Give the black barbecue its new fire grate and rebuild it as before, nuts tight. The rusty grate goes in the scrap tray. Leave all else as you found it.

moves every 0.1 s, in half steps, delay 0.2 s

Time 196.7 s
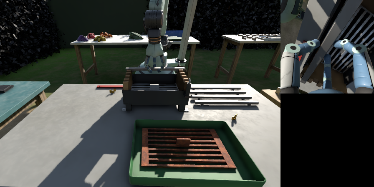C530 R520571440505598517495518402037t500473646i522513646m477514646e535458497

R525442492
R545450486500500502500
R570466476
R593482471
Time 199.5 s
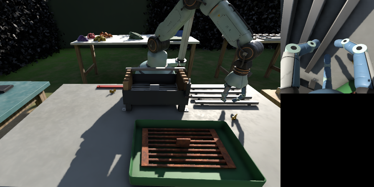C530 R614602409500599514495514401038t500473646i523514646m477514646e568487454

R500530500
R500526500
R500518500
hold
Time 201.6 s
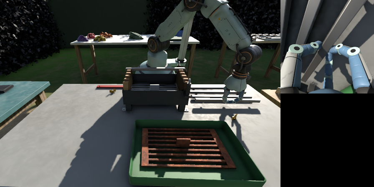C530 R614605409500599514495514401012t500480646i505509640m494509640e569489453

hold
R500486500
R500476500
R500458500
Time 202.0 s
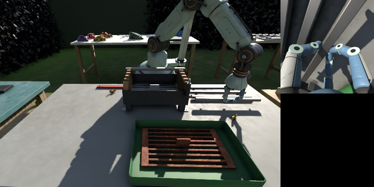C530 R614604409500599514495514401012t500480646i505509641m494509641e569488453

R500442500
R498426502
R494414501
R488406503
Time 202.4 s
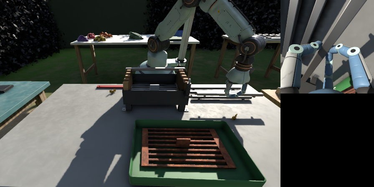C530 R614595409500599514495514401012t500480646i505509641m494509641e567485456

R479406506
R465406509
R451408511
R434422514
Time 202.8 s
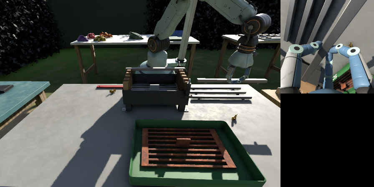C530 R610575410500599513495513401012t500480646i505509641m494509641e561477462

R420440519502500500500
R404456521
R391468524502500500500
R387478526
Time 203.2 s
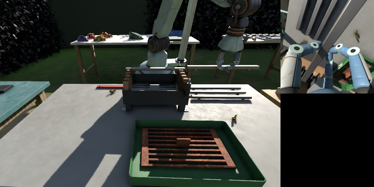C530 R595560413500599514495514401012t500480646i505509641m494509641e550468472

R385486525502500500500
R385490525
R383494525502500500500
R383498525
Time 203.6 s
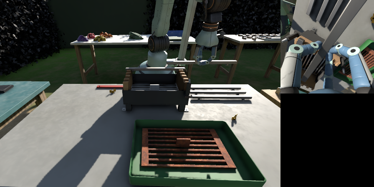C530 R570556419501599515495515401012t500480646i505509641m494509641e539462483

R387500526502498500500
R391502524
R393506522504500502500
R400510521
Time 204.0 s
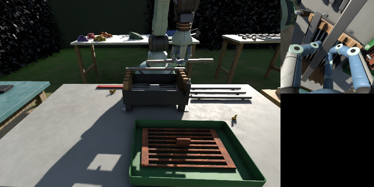C530 R548556424502599515495516401012t500480646i505509641m494509641e534459494

R408516519
R426524515
R447528509
R471526505
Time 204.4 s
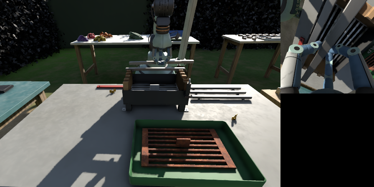C530 R526559430502599517495517402012t500480646i505509641m494509641e534458497

R490518501
R500508500
hold
R500496500
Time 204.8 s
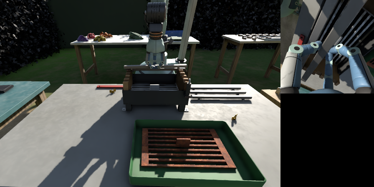C530 R519565431502598517495517402012t500480646i505509641m494509641e534458494

hold
R500496500
R502500498
R502504498
R502508498
R502508498
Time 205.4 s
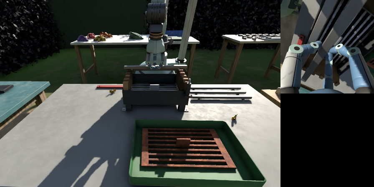C530 R519566431501599517495517402012t500480646i505509641m494509641e534459493

R502506498
R500506500
R500506500
R500506500
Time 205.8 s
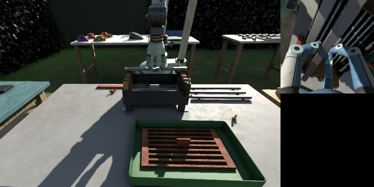C530 R519568431501598517495517402012t500480646i505509641m494509641e533459492

R500508500
R500508500
R500506500
R500506502
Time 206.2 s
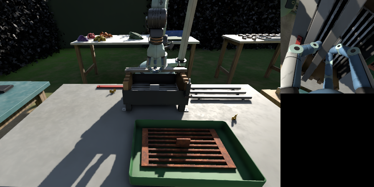C530 R519570431501599517495517402012t500480646i505509641m494509641e533459491

R500496500
hold
hold
hold
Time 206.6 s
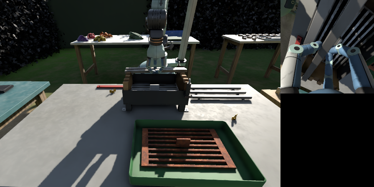C530 R519571431501598517495517402012t500480646i505509640m494509641e533459490

hold
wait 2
R496496502
R492498501
R494502499
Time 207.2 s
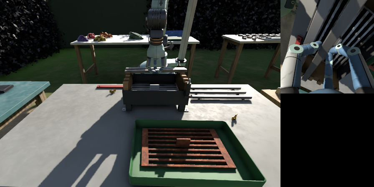C530 R519571431501598517495517402012t500480646i505509640m494509641e533459490

R498504500
hold
hold
R500502500t500524487i483486487m516487487
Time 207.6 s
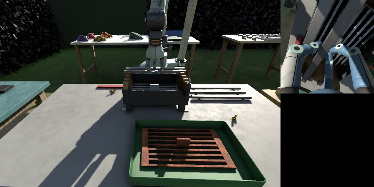C530 R518572431501598517495517402012t500480646i505509641m494509641e533460490

Rt500516491i491491493m509491493
Rt500503498i506500502m494500502
Rt500494501i516506506m484506506
Rt500494501i518507506m482506506
Rt500494501i518506505m482505505
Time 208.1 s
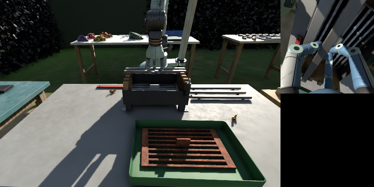C530 R518572431501598517495517402013t500479645i506509641m494509641e533460489

Rt500494501i509501502m492501502
Ri502499500m498499500
R500498502t500494502i499498500m502499500
R500490504
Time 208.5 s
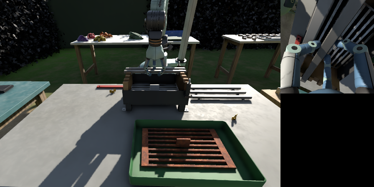C530 R518572430501598517495517402040t500475646i525516647m475515647e533460489

R502478504t500494502
R502460502
R508446501
R526444498t500501500
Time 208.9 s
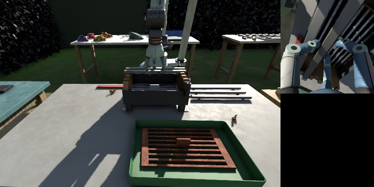C530 R518570431501599517495517402039t500473647i524514647m476514647e533459491

R551454497t500503499
R577470493t500504499
R597484493
R607496492498500498500
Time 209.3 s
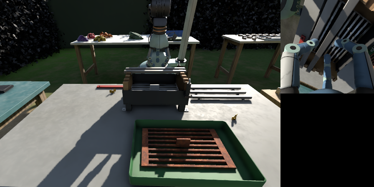C530 R522560430501599517495517402041t500470648i524514647m477514647e534458497

R611506492
R615514493
R617520491498500500500
R615526491
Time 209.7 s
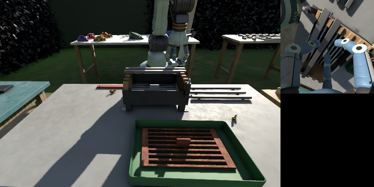C530 R544557429501599516495516401039t500473647i524514647m477514647e534458496

R615532493
R613540491
R611548490498500498500
R605556492
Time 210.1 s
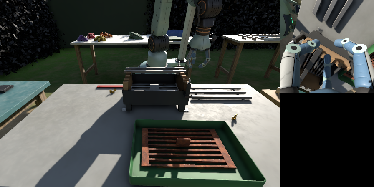C530 R572562426499599515495515401039t500473647i524514647m477514647e538460487

R599564493
R591572492
R585578494498500498500
R571582495
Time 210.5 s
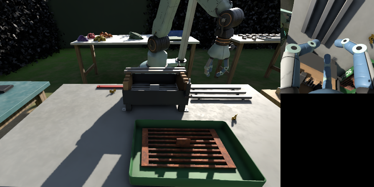C530 R595574425499599515495514401039t500473647i524514647m477514647e549467475

R557582495
R539574496
R522564496
R510546499
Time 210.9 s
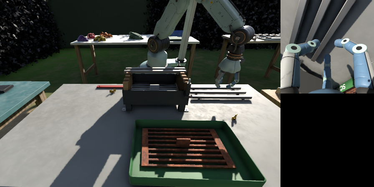C530 R611591424499599514496514401039t500473647i524514647m477514647e562476464

R502526500
R500512500
hold
hold
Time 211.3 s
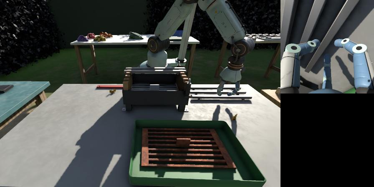C530 R614601423500599514496514401039t500473647i524514647m477514647e567481460

R500502500
R500508500
R498518500500502500500
R498528500
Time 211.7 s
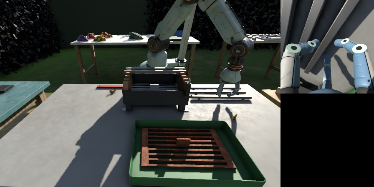C530 R614602423500599514496514401039t500473647i524514647m477514647e567481460

R500532500
R500526500
R500516500
R500508500
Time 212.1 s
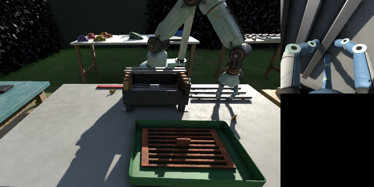C530 R614608423500599514495514401039t500473647i524514647m477514647e569484458

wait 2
Rt500511500i490495500m509494500
Rt500507498i491495497m509495497
Rt500515493i480489490m520489490
Rt500522487i474485481m526485481
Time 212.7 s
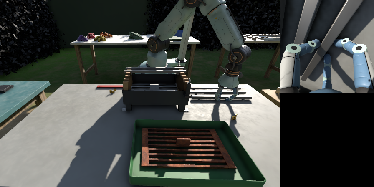C530 R614609423500599514495514401038t500473647i524513647m477513647e570485457

R500498500t500524486i475484481m525484481
R500492500t500526486i481485485m519485485
R500482500t500526486
R500474500
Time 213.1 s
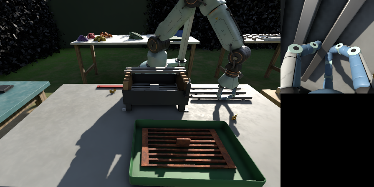C530 R614610423500599514495514401012t500479645i506508640m494509640e570485457

R500474500
R500474500
R500480498
hold
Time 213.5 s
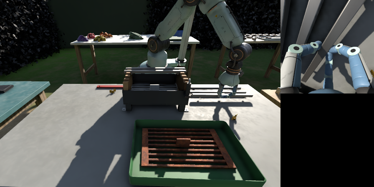C530 R614606423500599514495514401012t500479645i506509641m495509641e569483459

hold
hold
R500486502
R500474502
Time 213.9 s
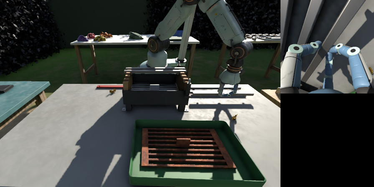C530 R614604423500599514495514401012t500479645i506509641m495509641e568482459

R500458500
R500440498
R500424500
R498414502
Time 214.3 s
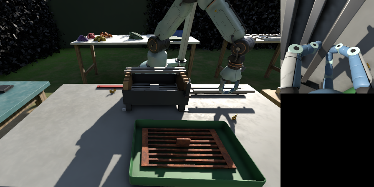C530 R614598423500599514495514401012t500479645i506509641m495509641e566480461

R496410502
R492410501
R478408500
R460410498
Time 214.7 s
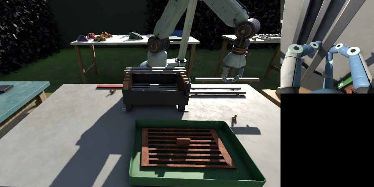C530 R614580423501599513495513401012t500479645i506509641m495509641e561474467

R434420498
R412434498
R396452496
R386466497502500500500
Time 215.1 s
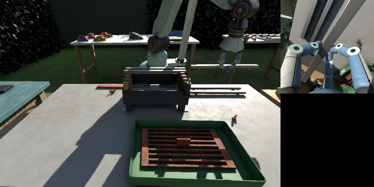C530 R603562423501599513495513401012t500479645i506509641m495509641e552467475

R382476497
R378480497502502502500
R378484497502502502500
R380486497
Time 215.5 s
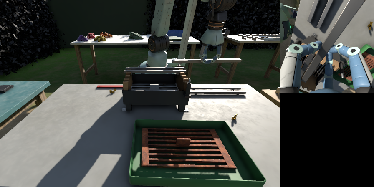C530 R577556422501599514494514401012t500479645i506509641m495509641e540461484

R378488495502500502500
R378490495
R382498495502500500500
R386504497
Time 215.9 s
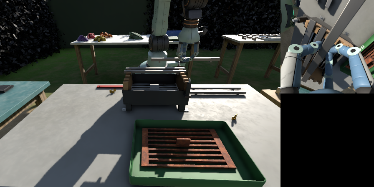C530 R551553422501599515494515401012t500479645i506509641m495509641e535459492

R392516496502500502500
R406528495
R432538496502500502500
R458544498
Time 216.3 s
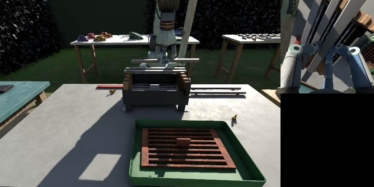C530 R527556421502599517494517402012t500479645i506509641m495509641e534459492

R480538498
R494524499
hold
R500500500
